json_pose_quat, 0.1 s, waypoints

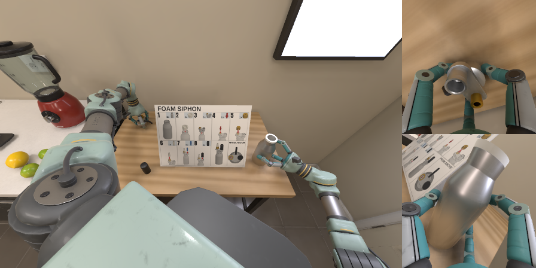R 592 -10 898, 19 98 0, 98 -19 0, 89, tips 0 -66 146, 39 23 147, -40 24 147. L 426 713 834, 0 0 -100, -57 82 0, 52, tips 0 34 146, 30 -17 146, -30 -17 146. Base. Head 33 47. Camera 93 45 1425, 57 37 -73, 54 -84 0
{"right": {"position": [0.592, -0.010, 0.898], "rotation": [0.450, -0.544, -0.452, -0.544], "gripper": 0.089, "thumb": [0.000, -0.066, 0.146], "index": [0.039, 0.023, 0.147], "middle": [-0.040, 0.024, 0.147]}, "left": {"position": [0.426, 0.713, 0.834], "rotation": [0.000, -0.297, 0.955, -0.002], "gripper": 0.052, "thumb": [0.000, 0.034, 0.146], "index": [0.030, -0.017, 0.146], "middle": [-0.030, -0.017, 0.146]}, "base": [0.000, 0.000, 0.000], "head": [0.571, 0.820]}

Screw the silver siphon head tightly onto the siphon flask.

{"right": {"position": [0.591, -0.011, 0.899], "rotation": [0.453, -0.543, -0.451, -0.545], "gripper": 0.042, "thumb": [0.000, -0.036, 0.144], "index": [0.013, 0.008, 0.138], "middle": [-0.014, 0.008, 0.139]}, "left": {"position": [0.426, 0.713, 0.844], "rotation": [0.002, -0.297, 0.955, -0.001], "gripper": 0.037, "thumb": [0.000, 0.007, 0.135], "index": [-0.002, 0.001, 0.130], "middle": [0.001, 0.001, 0.130]}, "head": [0.556, 0.826]}
